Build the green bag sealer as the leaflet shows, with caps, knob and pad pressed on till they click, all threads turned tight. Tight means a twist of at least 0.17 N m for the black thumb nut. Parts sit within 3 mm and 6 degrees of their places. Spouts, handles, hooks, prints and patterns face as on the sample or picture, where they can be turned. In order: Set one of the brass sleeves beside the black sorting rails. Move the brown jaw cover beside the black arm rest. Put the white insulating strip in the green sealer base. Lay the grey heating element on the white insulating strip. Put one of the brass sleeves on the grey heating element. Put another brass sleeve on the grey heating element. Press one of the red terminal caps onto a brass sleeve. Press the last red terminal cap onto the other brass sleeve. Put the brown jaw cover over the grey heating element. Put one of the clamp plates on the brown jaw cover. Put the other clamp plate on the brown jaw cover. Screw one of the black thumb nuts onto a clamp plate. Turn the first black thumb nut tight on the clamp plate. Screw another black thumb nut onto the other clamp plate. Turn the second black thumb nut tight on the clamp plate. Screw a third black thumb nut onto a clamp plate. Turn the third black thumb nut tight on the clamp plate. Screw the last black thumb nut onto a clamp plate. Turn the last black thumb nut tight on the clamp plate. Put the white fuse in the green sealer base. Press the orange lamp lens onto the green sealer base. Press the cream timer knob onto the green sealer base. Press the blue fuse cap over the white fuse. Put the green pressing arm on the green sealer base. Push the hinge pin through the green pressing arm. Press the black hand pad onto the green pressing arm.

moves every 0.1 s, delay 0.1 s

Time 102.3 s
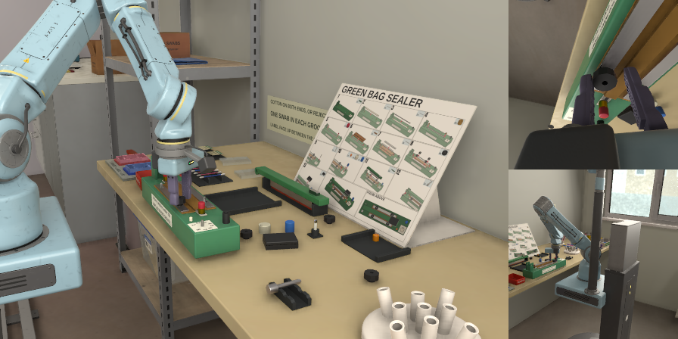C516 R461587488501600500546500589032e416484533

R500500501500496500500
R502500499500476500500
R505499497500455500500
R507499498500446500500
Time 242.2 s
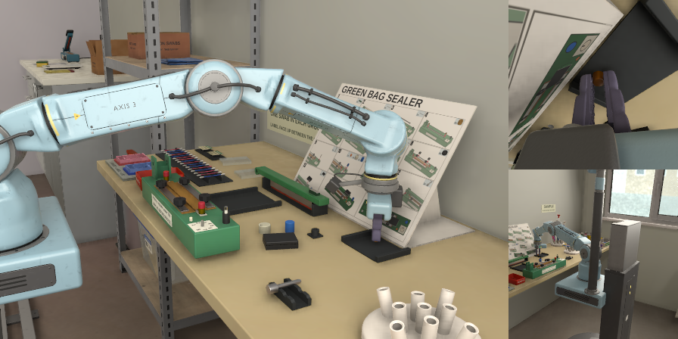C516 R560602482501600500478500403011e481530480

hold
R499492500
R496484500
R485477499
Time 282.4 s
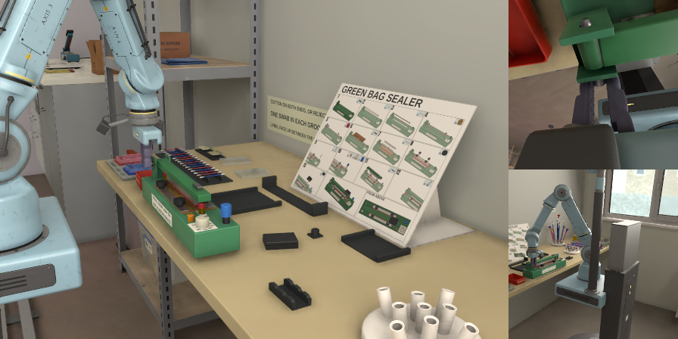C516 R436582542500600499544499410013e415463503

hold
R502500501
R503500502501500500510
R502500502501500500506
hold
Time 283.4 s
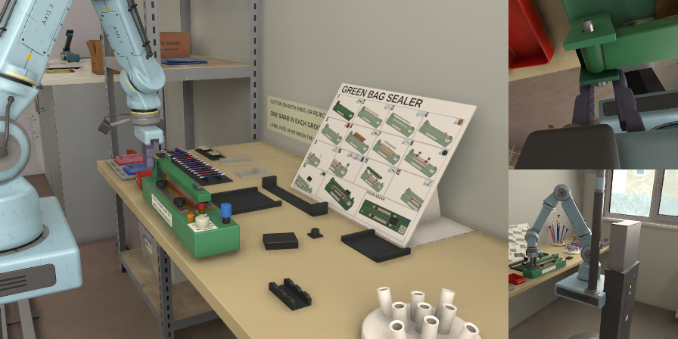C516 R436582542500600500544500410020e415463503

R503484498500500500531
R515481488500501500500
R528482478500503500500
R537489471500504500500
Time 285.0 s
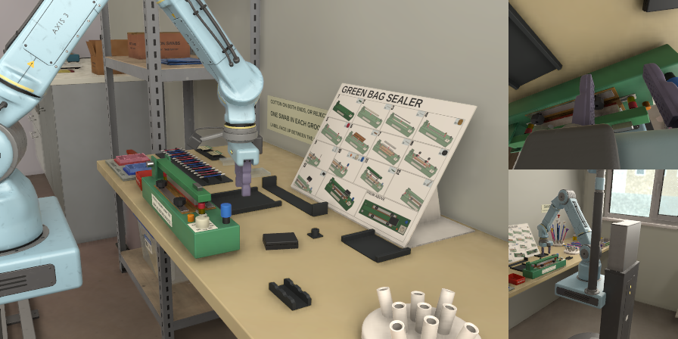C516 R495582496500600499521499402051e441470481

R537521471500505500500
R531523476500505500500
R523523483500505499500
R513520491
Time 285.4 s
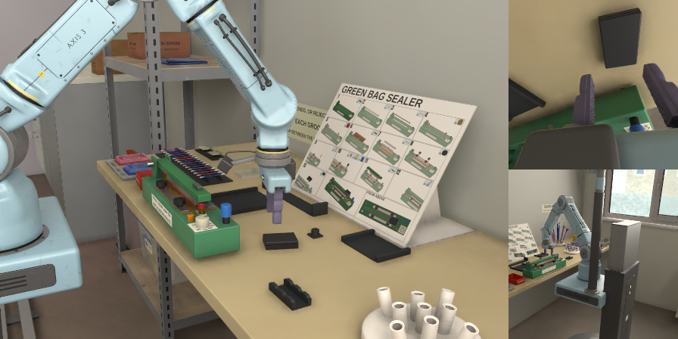C516 R509592484500600500514500401051e454480476

R505514496
R500507499500501500500
hold
R500500500
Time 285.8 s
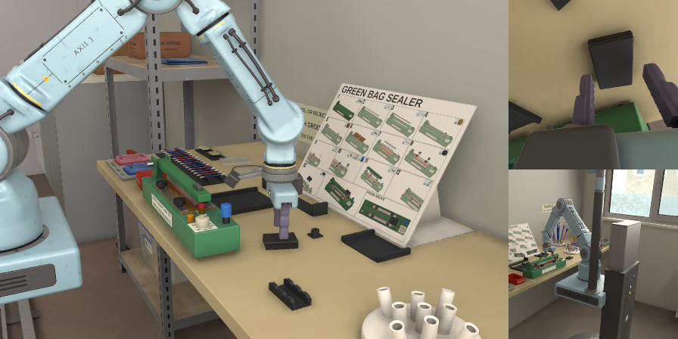C516 R512597483500600500512500401051e459485475

hold
R500501500
R500504500
R500507500
R500510500
R499511500
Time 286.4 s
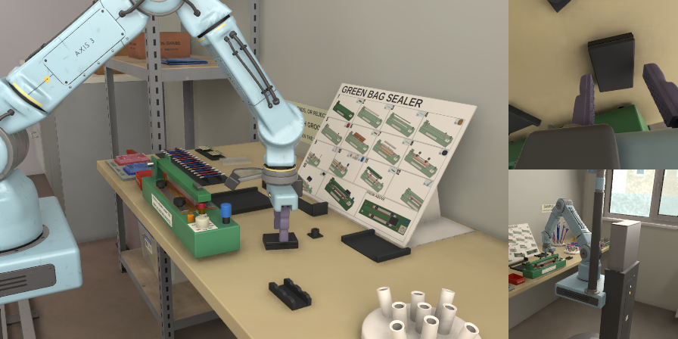C516 R512599483500600499512499401051e459486475

R500508500
R500504500
R500503500
R500503500499499500460
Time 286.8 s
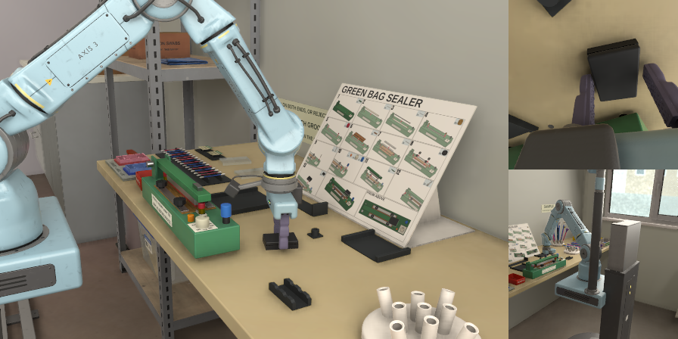C516 R512602483500600499512499401051e461488475

R500502499499499500460
R500501499500500500460
R500500498500500500460
R500500499500500500490
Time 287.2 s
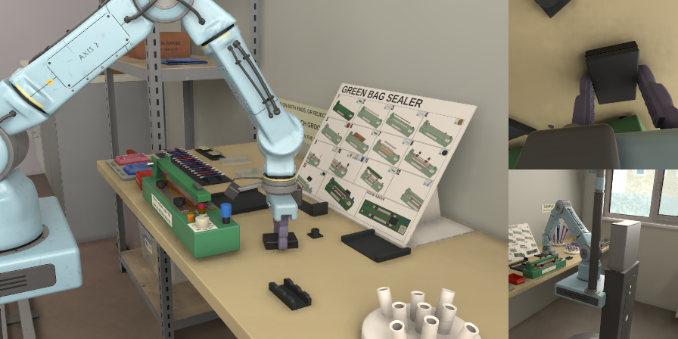C516 R512603482500600499512499401043e462488475

R500500500500500500490
R500500500500500500490
hold
hold
R500493500500502500500
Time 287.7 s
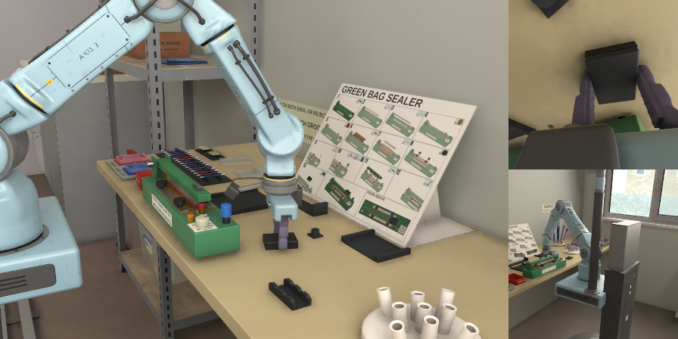C516 R512603482500600499512499401042e462488475

R499484501500505500500
R494472502500514500500
R488464502500524500500
R480460503500529500500
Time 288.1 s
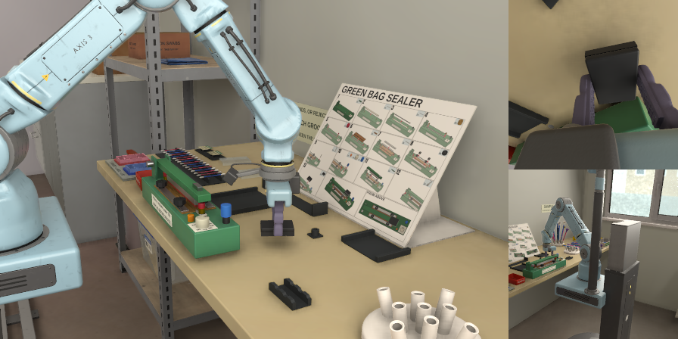C516 R511597482500600499502499400042e458484476

R473461505500530500500
R467465507500531500500e462470507
R462470508500531501500e461473506
R459476508500531501500
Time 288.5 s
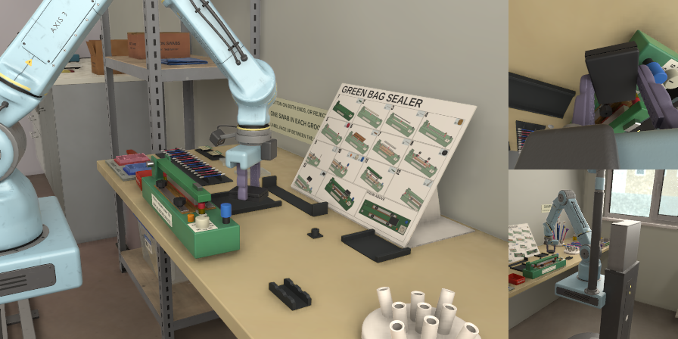C516 R499580485501600499457499410042e442470480

R458481508500531500500
R462491507500530500500
R469500506500528501500
R481506504500520501500
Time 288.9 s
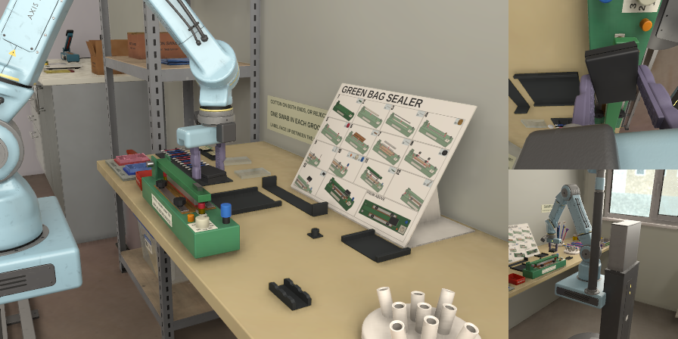C516 R482571488501600499421500439042e426461483

R492508501500510500500
R498507500500504500500
hold
hold
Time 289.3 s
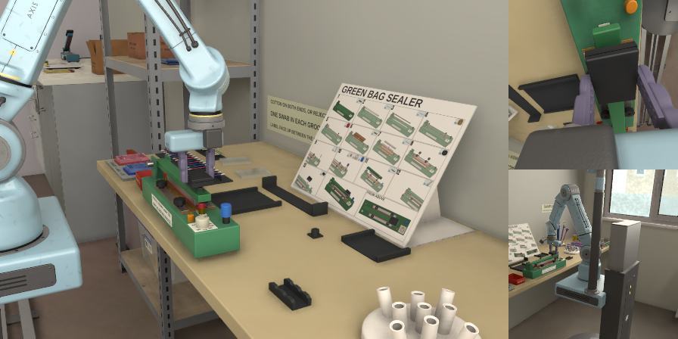C516 R477574489500600499410500457042e424461485

hold
R500501500
R500502500
R500504500
R500505500
R500505500
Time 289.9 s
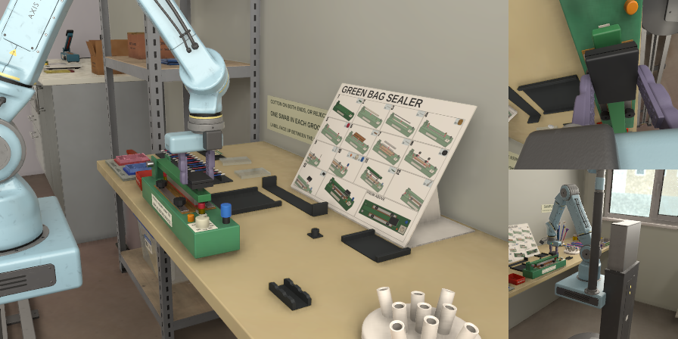C516 R477575489500600499410500457042e425461486

R500504500
R500503500
R500503500
hold
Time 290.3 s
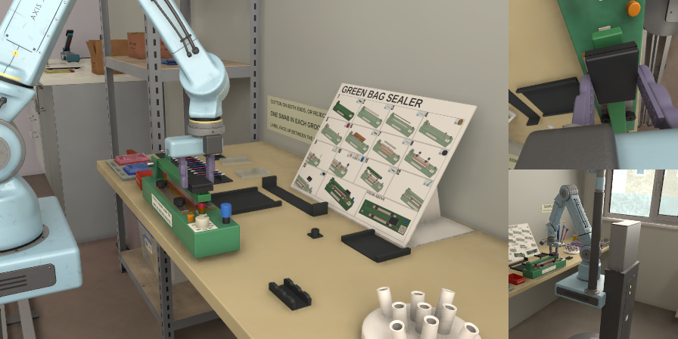C516 R477577489500600499410500457042e426462486

hold
R500503500
R500504500
R500506500
R500508500500500500500
R500510500
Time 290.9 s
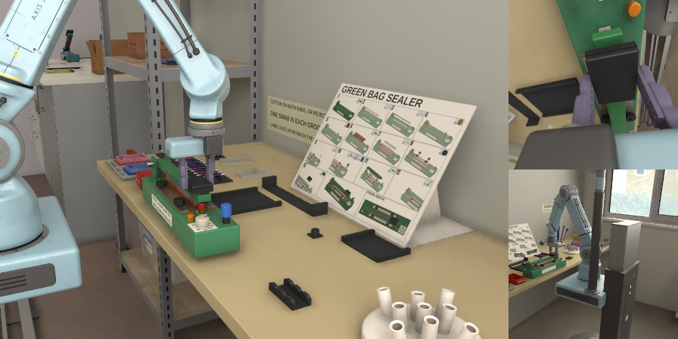C516 R477578489500600499410499457042e427462486

R500511500
hold
hold
R499507500
